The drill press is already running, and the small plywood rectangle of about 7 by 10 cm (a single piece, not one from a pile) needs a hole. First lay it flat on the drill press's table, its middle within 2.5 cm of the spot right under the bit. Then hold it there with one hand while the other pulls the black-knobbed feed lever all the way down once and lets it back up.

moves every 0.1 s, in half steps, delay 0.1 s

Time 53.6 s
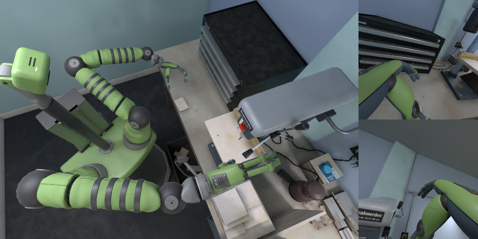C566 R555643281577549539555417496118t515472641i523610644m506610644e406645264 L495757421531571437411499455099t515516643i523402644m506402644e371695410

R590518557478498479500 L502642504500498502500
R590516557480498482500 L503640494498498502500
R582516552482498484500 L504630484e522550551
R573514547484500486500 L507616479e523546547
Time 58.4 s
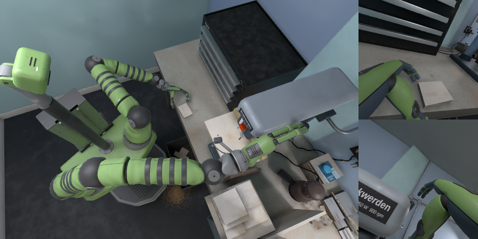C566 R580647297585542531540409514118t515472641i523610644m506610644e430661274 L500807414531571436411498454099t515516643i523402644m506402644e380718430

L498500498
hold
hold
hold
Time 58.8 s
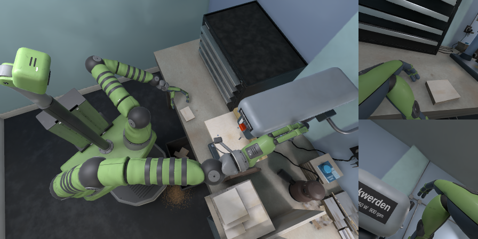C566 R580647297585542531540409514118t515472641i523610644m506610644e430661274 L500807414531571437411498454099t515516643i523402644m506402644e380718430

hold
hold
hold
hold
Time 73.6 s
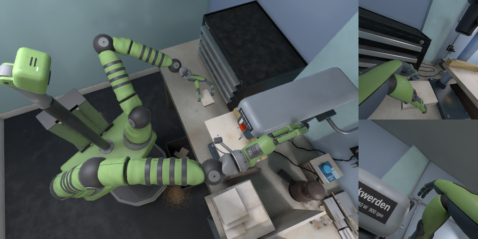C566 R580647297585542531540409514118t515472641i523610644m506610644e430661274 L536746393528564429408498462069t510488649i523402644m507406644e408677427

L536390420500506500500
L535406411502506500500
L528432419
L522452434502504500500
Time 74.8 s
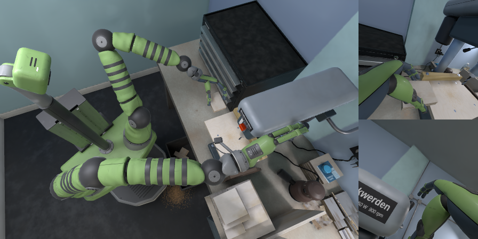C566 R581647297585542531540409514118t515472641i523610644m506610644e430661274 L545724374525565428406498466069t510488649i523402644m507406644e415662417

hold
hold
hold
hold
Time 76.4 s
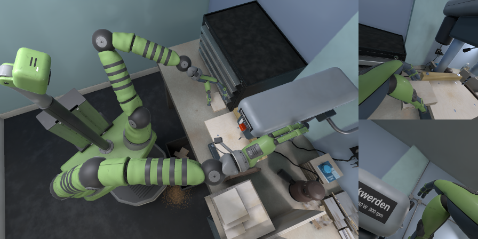C566 R581647297585542531540409514118t515472641i523610644m506610644e430661274 L545724374525565428406498466069t510488649i523402644m507406644e415663417

hold
hold
hold
hold
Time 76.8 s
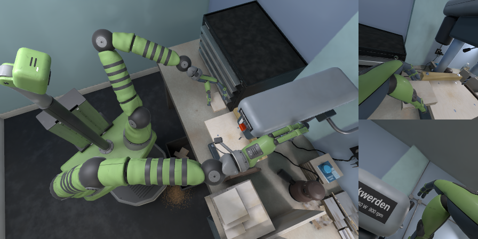C566 R581647297585542531540409514118t515472641i523610644m506610644e430661274 L545724374525565428406498466069t510488649i523402644m507406644e415663417

hold
hold
hold
hold
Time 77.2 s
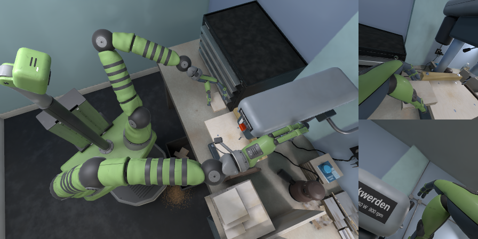C566 R581647297585542531540409514118t515472641i523610644m506610644e430661274 L545724374525565428406498466069t510488649i523402644m507406644e415663417

hold
hold
hold
hold
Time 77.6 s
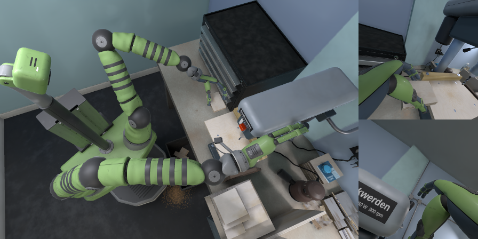C566 R581647297585542531540409514118t515472641i523610644m506610644e430661274 L545724374525565428406498466069t510488649i523402644m507406644e415663417

hold
hold
hold
hold
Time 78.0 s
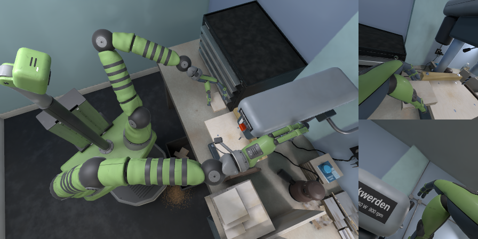C566 R581647297585542531540409514118t515472641i523610644m506610644e430661274 L545724374525565428406498466069t510488649i523402644m507406644e415663417

hold
hold
hold
hold
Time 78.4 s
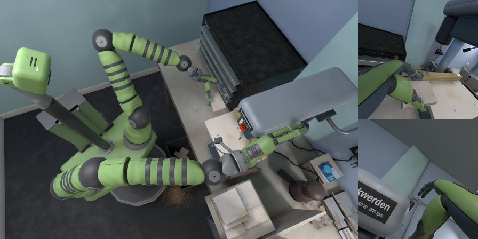C566 R581647297585542531540409514118t515472641i523610644m506610644e430661274 L545724374525565428406498466069t510488649i523402644m507406644e415663417

hold
hold
hold
L504500482
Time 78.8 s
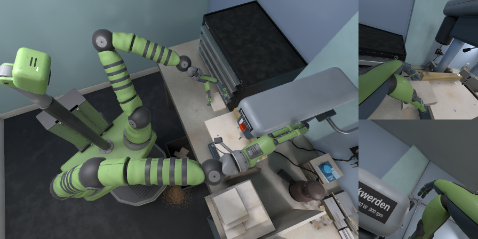C566 R581647297585542531540409514118t515472641i523610644m506610644e430661274 L545724374525565428406498466069t510488649i523402644m507406644e415663417

L512502463
L526506431
L537508408
L547512389
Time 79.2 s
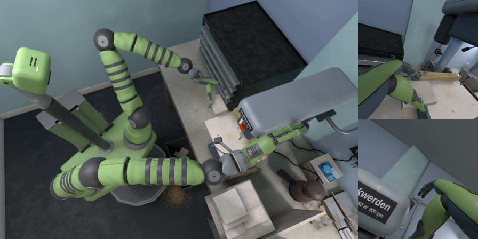C566 R580647297585542531540409514118t515472641i523610644m506610644e430661274 L547725368524565428406498466069t510488649i523402644m507406644e422659416

L550514379
L549514377
L546514381
L541516388
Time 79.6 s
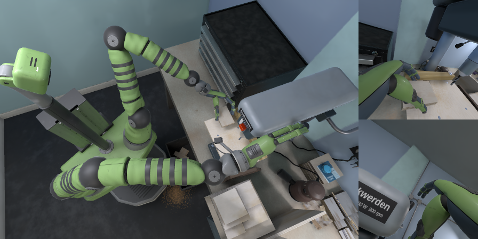C566 R581648297585542531540409514118t515472641i523610644m506610644e430661274 L556727349524566429406498466069t510488649i523402644m507406644e438651409

L539518394500500500500
L534520401
L531522407
L526524416
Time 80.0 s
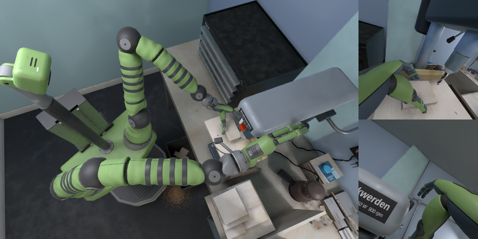C566 R581648297585542531540409514118t515472641i523610644m506610644e430661274 L562730334524566429406498466069t510488649i523402644m507406644e450647402

L520526430
L514528453
L505526474
hold
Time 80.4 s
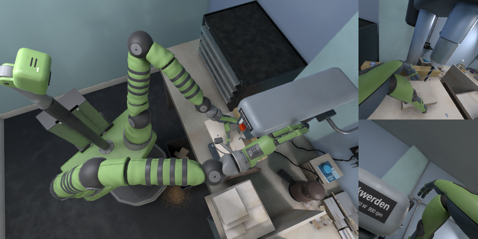C566 R581648297585542531540409514118t515472641i523610644m506610644e430661274 L567736321524566429406498466069t510488649i523402644m507406644e463645393

L496508498
hold
hold
hold
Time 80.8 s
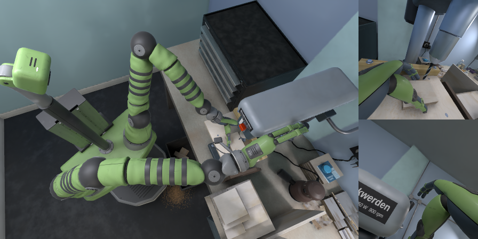C566 R580647297585542531540409514118t515472641i523610644m506610644e430661274 L567737320524565428406498466069t512488649i523402644m508406644e464645393

hold
Lt500492501m497507500
Lm497507499
Lt499492500
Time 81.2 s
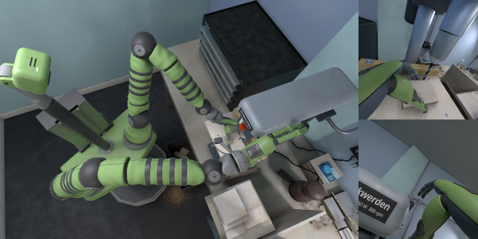C566 R581648297585542531540409514118t515472641i523610644m506610644e430661274 L567737320525565428406498466068t512488650i523402644m507406644e464645393

Lt506502500i500495499m499493500
Lt506502500
Lt506502500i500496500m500493500
Lt506502500m500493500
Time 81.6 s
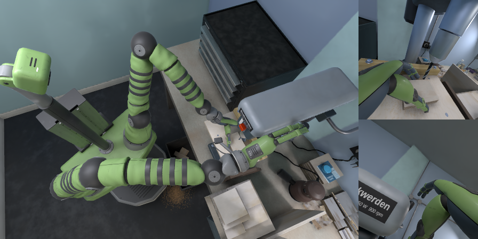C566 R581648297585542531540409514118t515472641i523610644m506610644e430661274 L567737320525566429406498466075t517489650i523398643m506402643e464645393

Lt503502500i500498500m500493499
Lt500502500i500498500m500493499
Li500498500m500492499
Lt499502500i500498500m499494500
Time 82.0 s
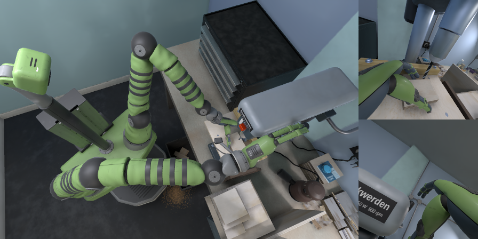C566 R581648297585542531540409514118t515472641i523610644m506610644e430661274 L567737320525566429406498466081t521492650i523395643m507396642e464645393

Lm498495500
Li500498500m497497501
Lt500502500m497499501
Lm497500502
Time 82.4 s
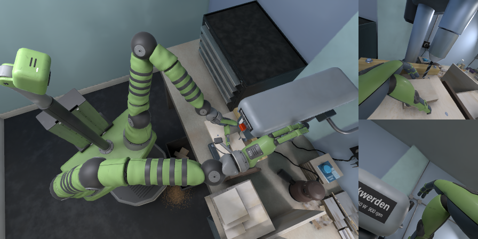C566 R581648297585542531540409514118t515472641i523610644m506610644e430661274 L567737320525566429406499466085t520493650i523393643m507393643e464645393

Li500499500
Lt500502499m497499501
Lm497497501
Li500499500m498495500
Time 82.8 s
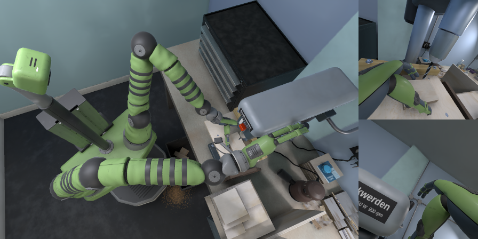C566 R581648297585542531540409514118t515472641i523610644m506610644e430661274 L567737320525566429406499466087t520495649i523392643m506395644e464645393

Lt499505499m498493499
Lt499505499m499493499
R498498500 L498500502502500502500t497510499i500504501m500502500
R505502505 L501498512509500505500t496506495i500509500m500509500
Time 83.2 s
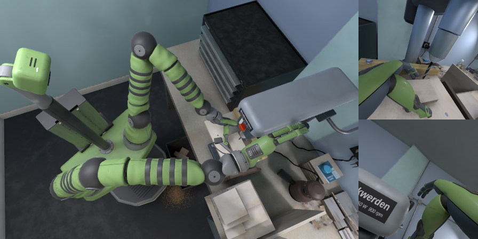C566 R581648297585542531540409514118t515472641i523610644m506610644e430661274 L567737320525566429406499466094t519501648i523391644m507392644e464645393

R517506508 L501496522517500506500t497500496i500512500m499512500
R523508513 L503496529521500507500i500511500m499512500
R526510515 L501496526521500507500i500512500m499512500
R526508517500500498500 L501498524519500506500i500512500m499512500e486484464
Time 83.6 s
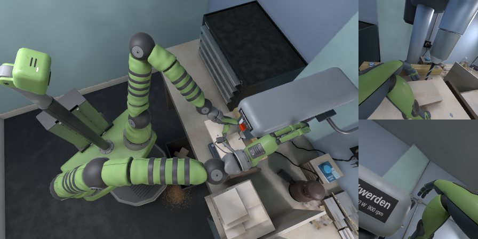C566 R584649298585542531540409514118t515472641i523610644m506610644e434665274 L567737324523572435406500466082t515503645i523406644m507407644e461643388

R532510518 L502498520517500506500i500512500m499512500
R540512519 L500498514t500495499i500512500m499512500
R546518522500500498500 L499500508t500499500i500501500m499500500
R544522521 L498500504502500502500t500493502i499501500m499500500
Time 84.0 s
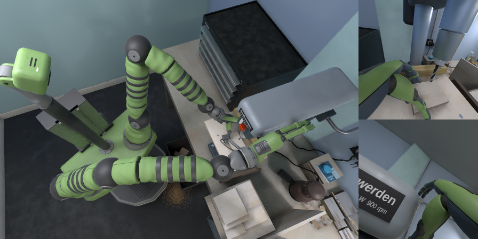C566 R590651301585542531539409514118t515472641i523610644m506610644e442674276 L568737327522578442406500466072t515506644i524418644m507419644e460641384

R536524518500500496500 L496502504502500502500t500487503i499504499m499501499
R521524513 Lt500484504i499508499m499503499
R509520505 L498504502
R500512504 Lt500485503i499509499m499505499
